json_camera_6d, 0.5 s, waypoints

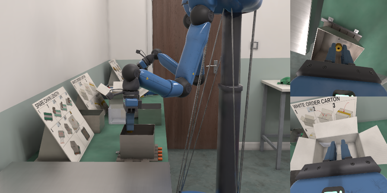R -104 -155 2050, -81 58 6, -7 -20 98, 19. L -64 125 1260, -3 99 16, -17 -16 97, 21. Base. Camera 512, -1 -98 -19
{"right": {"position": [-0.104, -0.155, 2.050], "rotation": [-0.579, -0.790, -0.201, -0.071, -0.196, 0.978], "gripper": 0.019}, "left": {"position": [-0.064, 0.125, 1.260], "rotation": [-0.985, -0.006, -0.170, -0.167, -0.159, 0.973], "gripper": 0.021}, "base": [0.000, 0.000, 0.000]}

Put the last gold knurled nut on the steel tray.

{"right": {"position": [-0.104, -0.155, 2.050], "rotation": [-0.580, -0.789, -0.203, -0.072, -0.198, 0.978], "gripper": 0.019}, "left": {"position": [-0.062, 0.159, 1.267], "rotation": [-0.983, 0.050, -0.175, -0.181, -0.190, 0.965], "gripper": 0.000}, "base": [0.000, 0.000, 0.000]}
